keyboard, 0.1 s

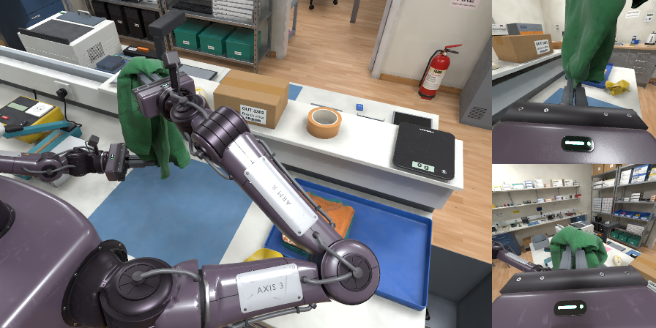R -218 387 638, -60 9 80, 80 0 60, 5. L -293 720 716, 99 8 10, 9 12 -99, 3. Base. Camera 975, -1 72 70, 100 1 0

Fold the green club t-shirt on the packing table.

R> d2 f1 s2 q1 x1 L> a2 r8 w2 i3 q1 j1 z2
